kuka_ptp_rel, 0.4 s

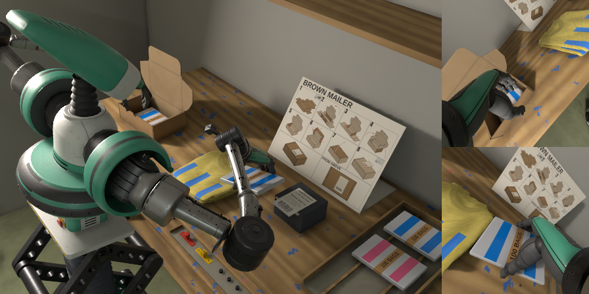R joints 56 60 -54 131 43 -82 59, 455 -162 128, 0 1 -100, 100 6 0, 96, tips 15 -17 121, 21 107 123, 4 108 124, -13 108 121, -28 101 104. L joints 45 120 -52 131 108 -31 -8, 372 371 158, -1 -2 -100, -94 35 1, 45, tips 15 -17 125, 21 -77 125, 4 -77 125, -13 -78 122, -27 -80 109. Torso joints 245. Base. Camera -333 -1025 1060, 50 64 -58, 79 -62 0

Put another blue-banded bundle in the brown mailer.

R: PTP_REL {A1 5.26, A2 -23.15, A3 -8.63, A4 -7.31, A5 -9.55, A6 -12.48, A7 7.64}
R: GRIP(94.0)
R: SET_index({index_x -0.5, index_y 1.4, index_z 0.1})
R: SET_middle({middle_x 1.1, middle_y -1.1, middle_z 0.1})
L: PTP_REL {A1 -0.23, A2 -0.11, A3 -0.03, A4 -0.01, A5 -0.26, A6 0.17, A7 0.15}
L: GRIP(45.1)
SET_torso({t1 1.2})
